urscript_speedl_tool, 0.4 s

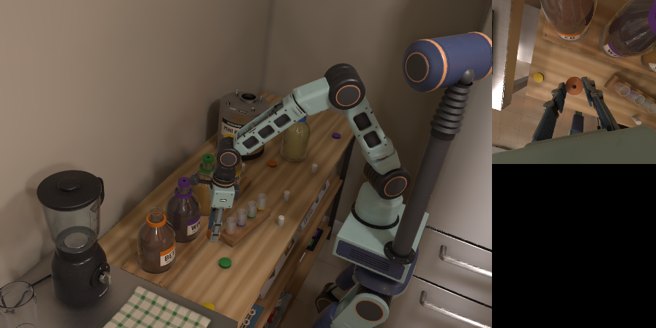R -2 1040 1159, -9 100 -2, -15 1 99, 39. Base. Camera 1219, 5 56 82, 100 -9 0

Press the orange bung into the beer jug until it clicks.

speedl(in_tool([0.178, 0.030, -0.141, 0.00, 0.00, 0.07]), a=5)
rq_move(194)
set_base([0.000, 0.000, 0.000])
